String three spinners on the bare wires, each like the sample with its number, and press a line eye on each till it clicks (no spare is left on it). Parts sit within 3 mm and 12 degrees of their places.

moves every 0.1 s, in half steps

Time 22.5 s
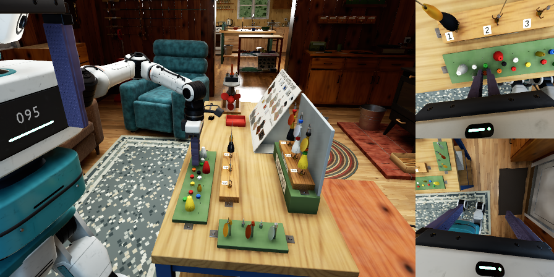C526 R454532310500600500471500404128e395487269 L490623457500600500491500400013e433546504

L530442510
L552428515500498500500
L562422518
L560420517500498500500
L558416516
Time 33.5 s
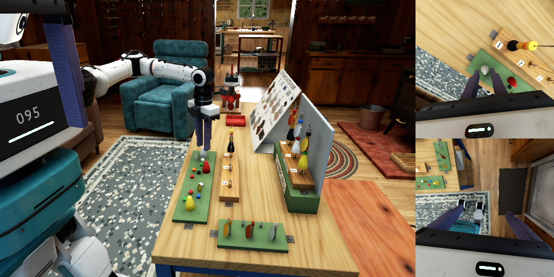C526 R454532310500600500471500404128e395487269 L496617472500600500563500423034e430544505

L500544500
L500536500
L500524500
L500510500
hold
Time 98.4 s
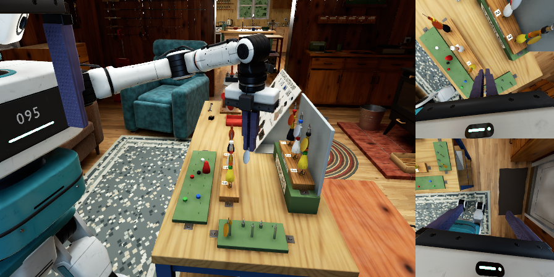C526 R454532310500600500471500404128e394487269 L529585414504600506589499454007e478537465

L469484597494462504500
L468494599494464504500e449504574
L470502593493466502500
L478506577495472503500
L482508555497480503500
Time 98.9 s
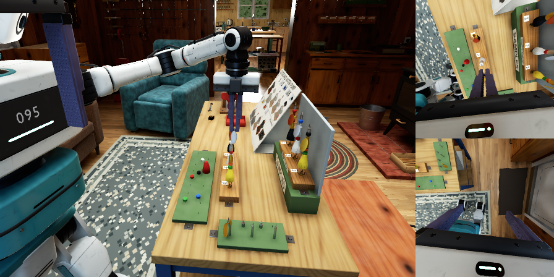C526 R454532310500600500471500404128e394487269 L521583440500600500599500486007e465539484

L491504529499490502500
L498500508500496500500
hold
hold
L502506501
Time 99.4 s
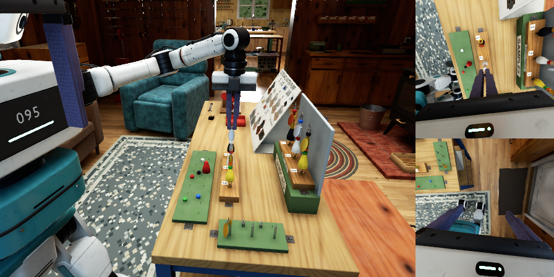C526 R454532310500600500471500404128e394487269 L520584443500600500600500491007e463540486

L502510501
L500510500
L500510500
L500510500
L500508500
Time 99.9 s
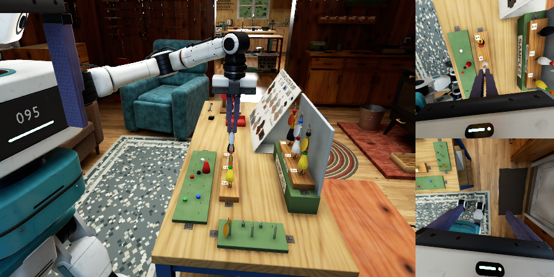C526 R454532310500600500471500404128e394487269 L520587443500600500600500491007e463541486

L500506500
hold
hold
hold
L500514500
L500528500
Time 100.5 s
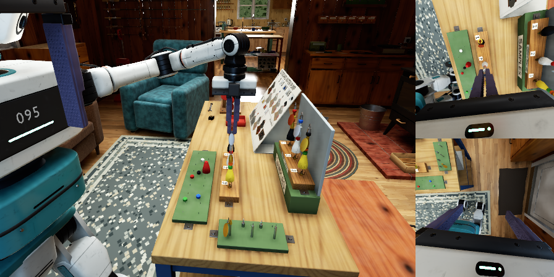C526 R454532310500600500471500404128e394487269 L520588443500600500600500491007e462541487

L500532500
L500524500500500500515
L500512500
hold
hold
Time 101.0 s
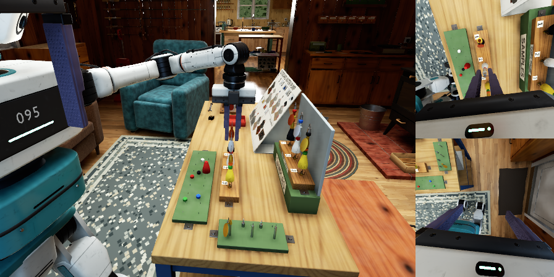C526 R454532310500600500471500404128e394487269 L520594443500600500600500491022e462543487

hold
hold
L499484485500504500500
L498466466503510499500
L496454440504522499500
L495452417506532500497e541470452
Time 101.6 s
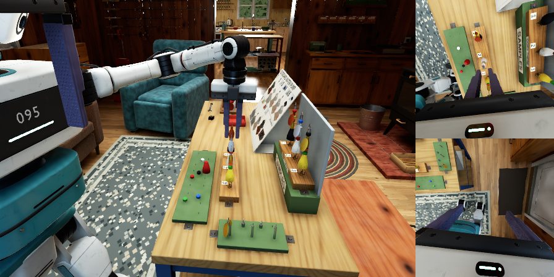C526 R454532310500600500471500404128e394487269 L520587436500600501598500482022e466541483

L493462403507536498500e543470444
L492474401507538498500e540466439
L494498400505536497500e536472440
L494520400505536497500
L494542406506538496500
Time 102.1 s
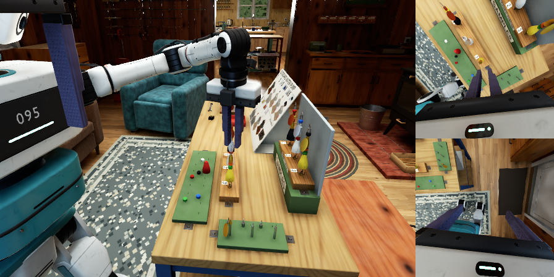C526 R454532310500600500471500404128e394487270 L518583409504600508586500449019e477533466

L494558412504538495500
L495566417504536495500
L497566417504536495500
L496560415504536495500e522518438
L496552415504534495500e518514437
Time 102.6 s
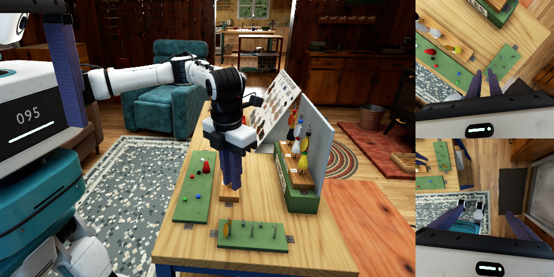C526 R454532310500600500471500404128e394487270 L516600385512599510563501422019e484539449

L497536425502528494500e513512445
L497522444501522496500e508506456
L499510470499512497500
hold
hold
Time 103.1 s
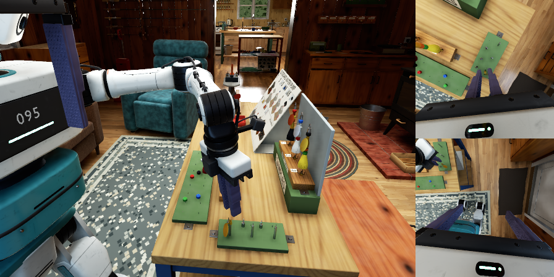C526 R454532309500600500471500404128e394487270 L515606372516598509549500413019e486540439

hold
L500512500
L500526500
L500536500
L500538500
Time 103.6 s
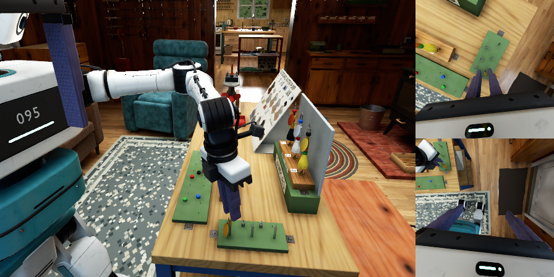C526 R454532310500600500471500404128e394487270 L516611373516598509549500413019e487543439

L500530500
L500518500
hold
L500502500
L500500500500500500481
hold
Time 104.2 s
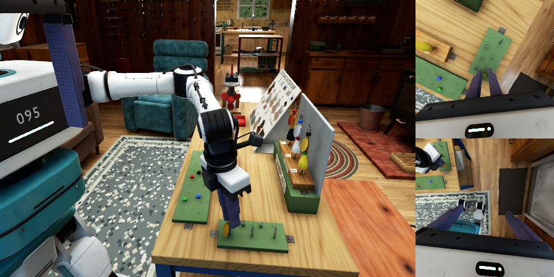C526 R454532310500600500471500404128e394487270 L515616372516598509549500413019e487545439

hold
hold
hold
hold
L500496500
L500478500
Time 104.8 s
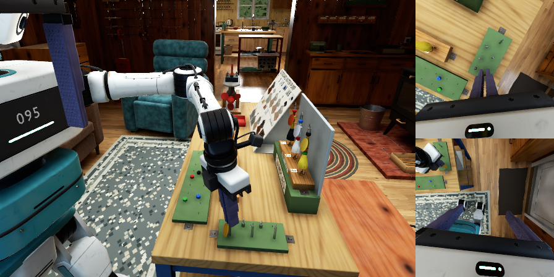C526 R454532310500600500471500404128e394487270 L515615372516598509549500413007e487545439

L501456503
L501440515500498500500
L501432530499492502500e493462521
L502446547499480504500
L501464555498470506500
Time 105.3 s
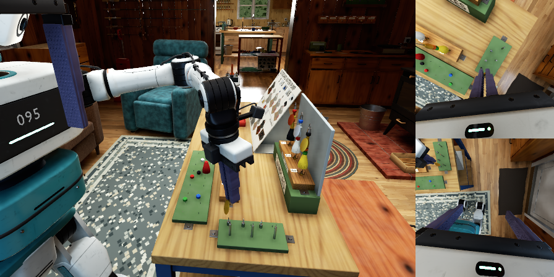C526 R454532309500600500471500404128e395487270 L516600379515599509556499417007e485538445

L502472559496466507500
L502472559496464507500
L501472557496464505500
L501470555496464505500
L501470555494464504500
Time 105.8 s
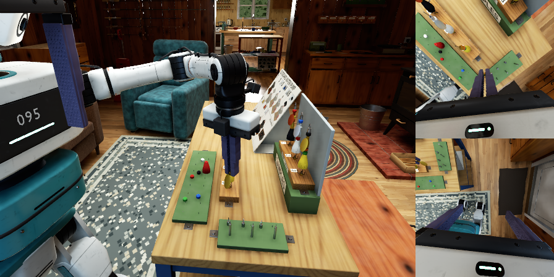C526 R454532310500600500471500404128e395487270 L516592395506599508580500440007e482537457

L503470556495464503500
L503470556495464503500
L503472556495464503500e478492541
L502478559494464504500e476492543
L502482559495464503500
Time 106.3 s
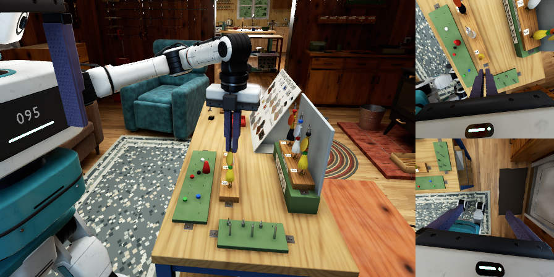C526 R454532310500600500471500404128e394487269 L517585410501600503596500472007e476535469

L502492553496468501500
L503500543496476501500
L502502526497486501500
hold
hold
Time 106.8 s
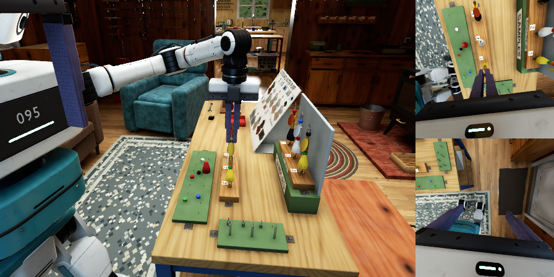C526 R454532310500600500471500404128e394487269 L518584420500600500600500490007e471536476

hold
L500504500
L501510498
L501512498
L501510498
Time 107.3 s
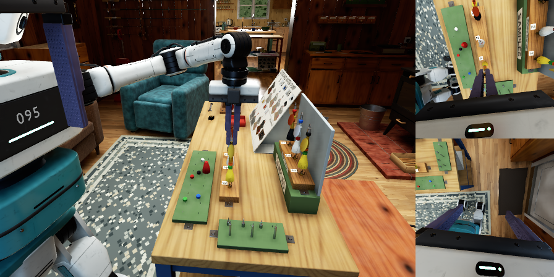C526 R454532310500600500471500404128e394487269 L518585420500600500600500490007e472537475

L500508500
L500508500
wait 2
L500500500
hold
L500502500
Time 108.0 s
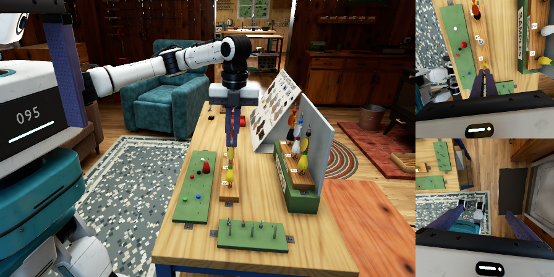C526 R454532310500600500471500404128e394487269 L518587420500600500600500490007e472537476

L500516500
L500528500
L500530500
L500524500498500499515
L500514500
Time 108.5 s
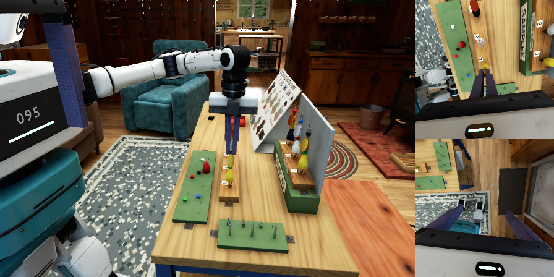C526 R454532310500600500471500404128e394487269 L518593420500600500600500490007e471540477

hold
hold
hold
hold
L496484486
L486472472
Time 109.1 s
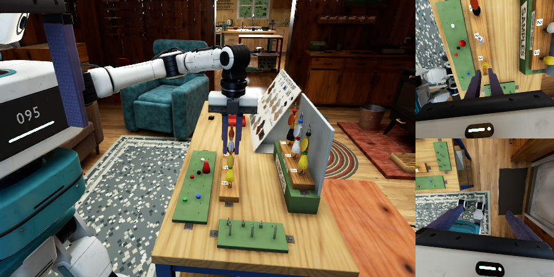C526 R454532310500600500471500404128e394487269 L517591418500600500600500490022e471539476

L458480474
L428496488e479492525
L417520516
L419544537
L430562547
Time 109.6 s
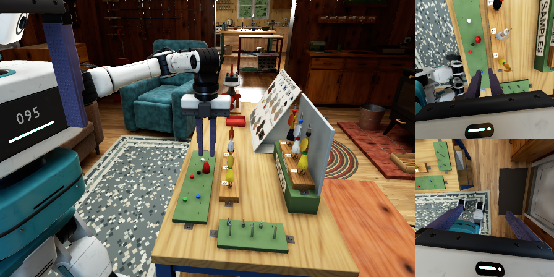C526 R454532310500600500471500404128e395487270 L498596420501600500600499490022e465540484

L445570554
L461576557
L475578557
L477560545
L474536529
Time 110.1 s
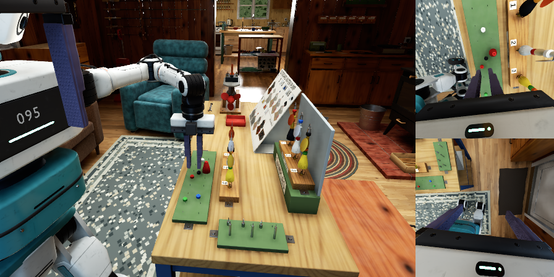C526 R454532310500600500471500404128e394487269 L489615434500600500600500490022e449547497

L482514515
L494504504
hold
hold
L500512500
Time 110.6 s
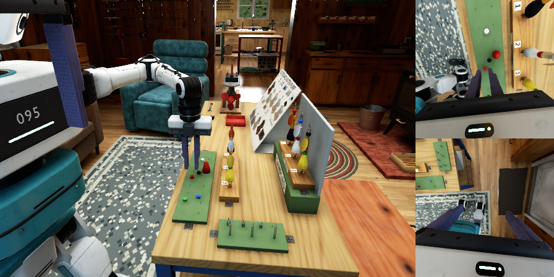C526 R454532310500600500471500404128e394487270 L487616435500600500600500490022e446547498

L500526500
L500534500
L500536500
L502530501
L500518500
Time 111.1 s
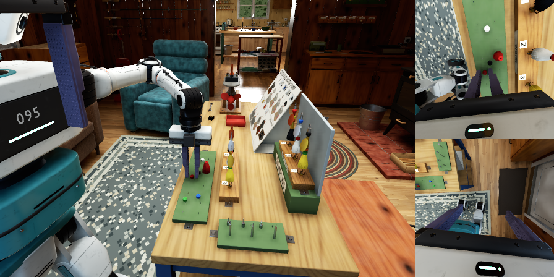C526 R454532310500600500471500404128e394487270 L487625435500600500600500490022e447549498

L500508500
hold
hold
L500500500500500500478
hold
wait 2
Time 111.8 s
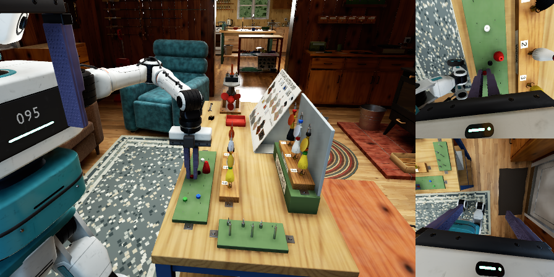C526 R454532310500600500471500404128e394487270 L487625435500600500600500490012e447549498

hold
hold
L500496500
L501478503
L506456506500502500500
L523440520500514500500
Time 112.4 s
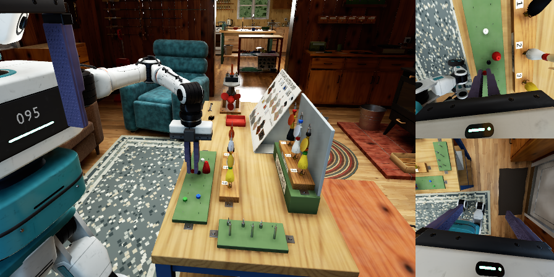C526 R454532310500600500471500404128e394487270 L488618436500600500599500488012e446548498

L539432536502526501500
L549430543502534501500
L552432546500538500500
L552434546500538500500
L552436546502536501500
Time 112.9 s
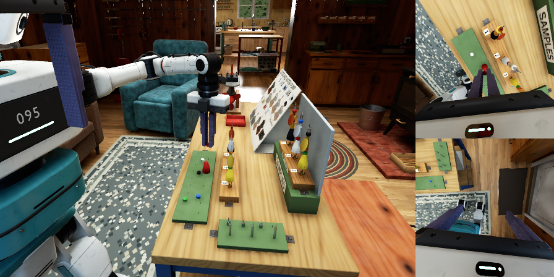C526 R454532310500600500471500404128e394487270 L502599448500600499590500456012e447546498

L554438547503538499500e519484487
L556440549503538499500e521480486
L559444552503538499500
L559452552501536498500
L552470546501530498500
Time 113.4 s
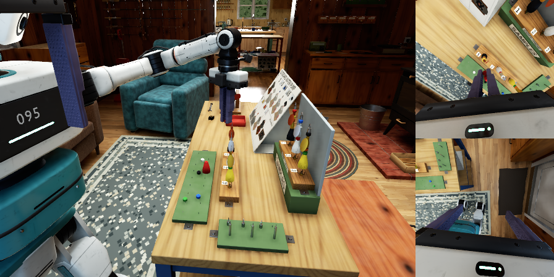C526 R454532310500600500471500404128e394487270 L518584462500600499569499428012e453541494

L541488536503522499500
L523496520503512499500
hold
hold
L500502500
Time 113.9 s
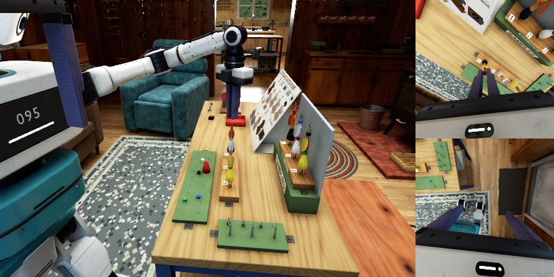C526 R454532310500600500471500404128e394487270 L522583466500600500564500423012e456540492

hold
hold
L500504500
L500510500
L500514500
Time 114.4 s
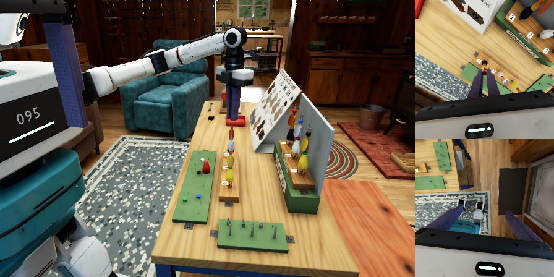C526 R454532310500600500471500404128e394487270 L522585466500600500564500423012e456541492

L502514501
L502518501
L500524500
L500520500
L500514500500500500514
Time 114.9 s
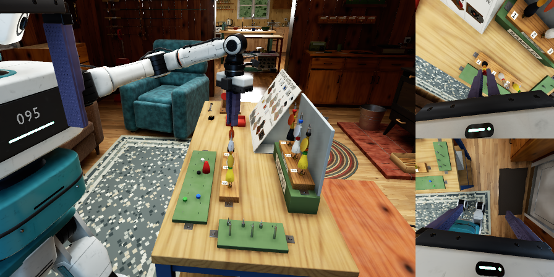C526 R454532310500600500471500404128e394487270 L522590466500600500564500423012e455542493

hold
L500502500
hold
hold
hold
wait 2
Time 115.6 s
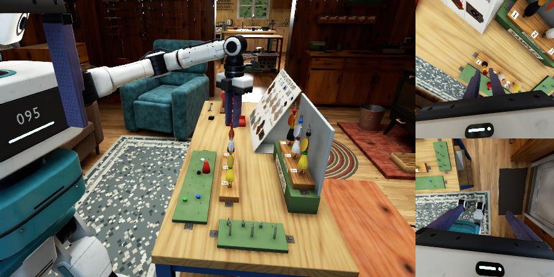C526 R454532310500600500471500404128e394487270 L522590466500600500564500423026e455542493

L484498484500502500500
L465500466
L450506446500506500500
L442514427500510500496
L445526415499512502500
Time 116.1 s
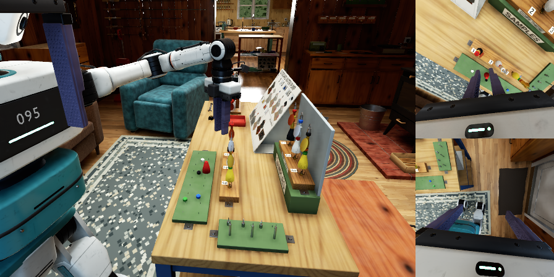C526 R454532310500600500471500404128e395487270 L511593452501600501559500419026e452543495

L453538411499512502500
L461548412499512502500e519500487
L467554412497512501500e527502481
L472554411497512501500e533506477
L472554411497512501500e539506469
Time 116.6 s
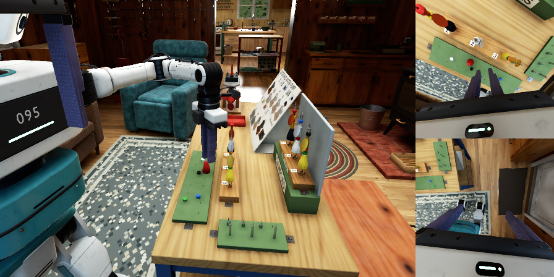C526 R454532310500600500471500404128e394487269 L501606428500600501549501413022e458545491

L472550411498512499500
L469546414498512499500
L472532430498510499500
L480518450500506500500
L488508473
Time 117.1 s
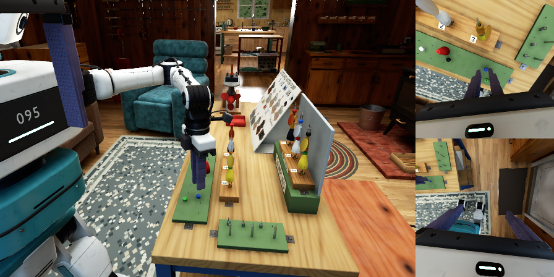C526 R454532310500600500471500404128e394487270 L493615409500600501542501409022e469547480

hold
L500500500
hold
L502502501
L502512501
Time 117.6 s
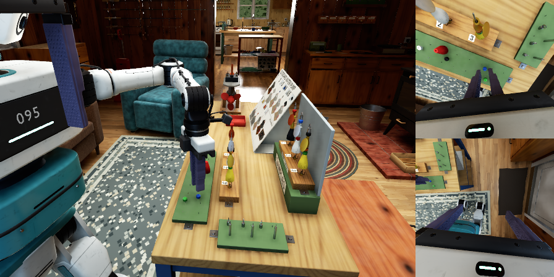C526 R454532310500600500471500404128e394487270 L493616409500600500542500409022e469547480

L500524500
L500534500
L500538500
L500530500
L500518500498502499500
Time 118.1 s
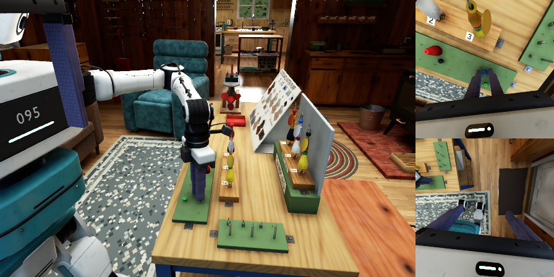C526 R454532310500600500471500404128e394487269 L493625409500600500542500409022e469550479

L500508500
L500502500500500500500
hold
L500500500500500500478
hold
hold
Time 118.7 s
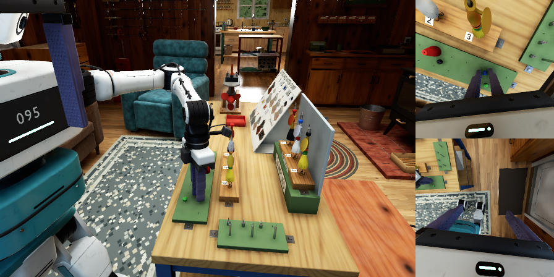C526 R454532310500600500471500404128e394487269 L493625409500600500541500409022e469551480

hold
hold
hold
L500496500
L502482501
L504466506
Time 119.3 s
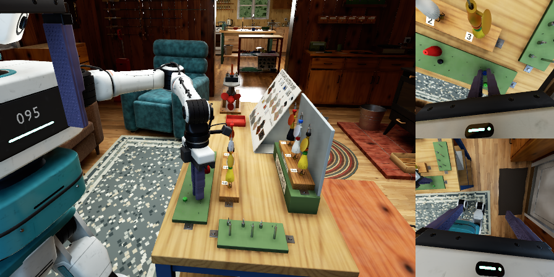C526 R454532310500600500471500404128e394487269 L494623409500600500541500409012e469550480

L519450525500504500500
L534440544500508500500
L542434553500510500500e479474521
L542434553502512501500e485474514
L540430553502514501500e489476509
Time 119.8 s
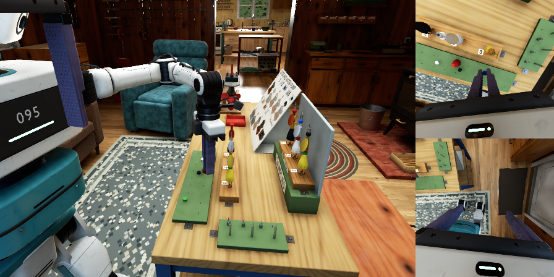C526 R454532310500600500471500404128e394487269 L502607420500600499534499406012e464545485

L540428551502514501500
L540428551500512500500
L540430551500512500500
L542436553503514499500
L544448554503512499500
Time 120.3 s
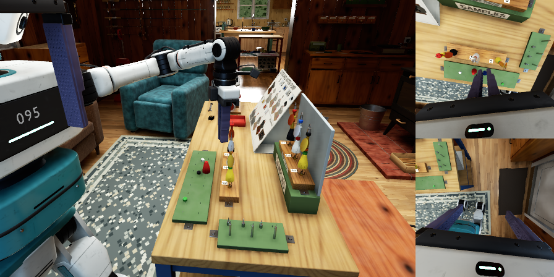C526 R454532310500600500471500404128e394487269 L514588434500600499521499402012e463540486

L537470548503508499500
L528488536501506498500
L515498519
L504500506
L500500500502500501500
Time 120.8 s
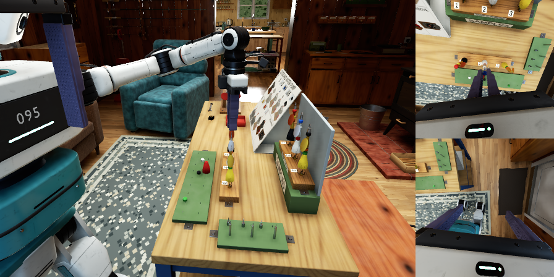C526 R454532310500600500471500404128e394487270 L520583442500600500517500401012e463539486

hold
hold
L502506501
L502510501
L500512500
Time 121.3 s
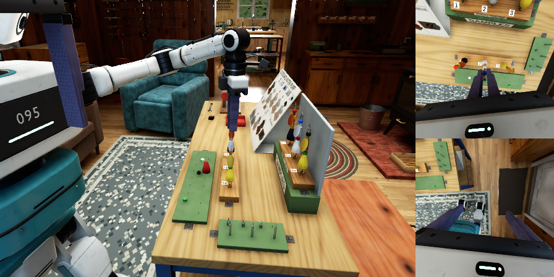C526 R454532310500600500471500404128e394487270 L520584442500600500517500401012e463539486

L500514500
L500520500
L500524500
L500520500
L500514500500500500514
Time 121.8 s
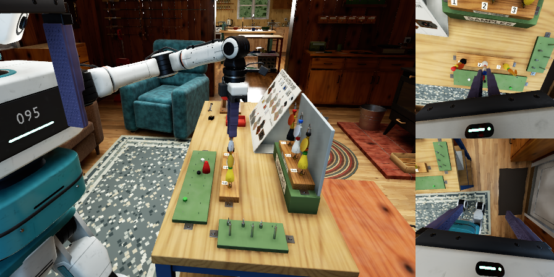C526 R454532310500600500471500404128e394487270 L520589442500600500517500401012e463541486

L500508500
hold
hold
hold
hold
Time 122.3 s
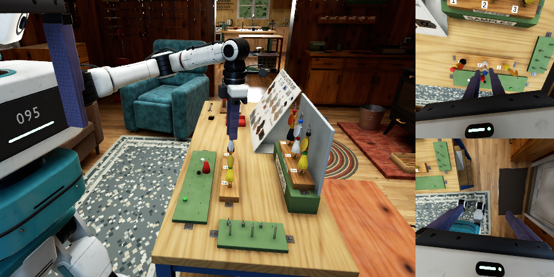C526 R454532310500600500471500404128e394487270 L520591442500600500517500401026e462541487

hold
hold
L485500500500502500500
L471504499500504500500
L452520499500510500500
L435538498498516499496
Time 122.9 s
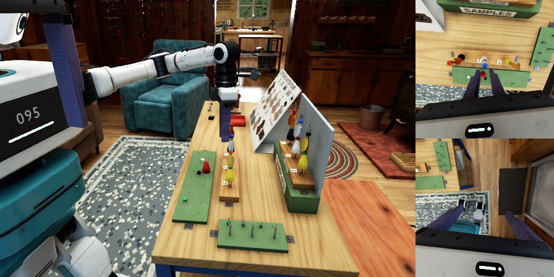C526 R454532310500600500471500404128e394487270 L512594442500600500511500401026e459542490

L427550498500518500500
L427554498500520500500
L433558500499520502500
L441558500499518502500
L458548499499514502500
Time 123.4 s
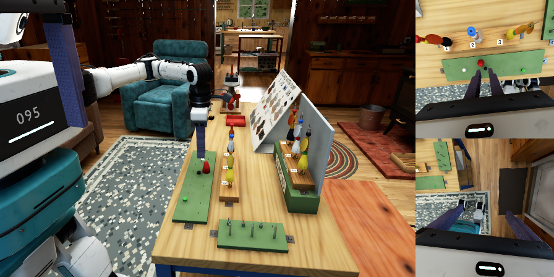C526 R454532310500600500471500404128e395487269 L494609442501600501493501400022e446547498

L477536499499510502500
L490520499
hold
hold
hold
L502516501
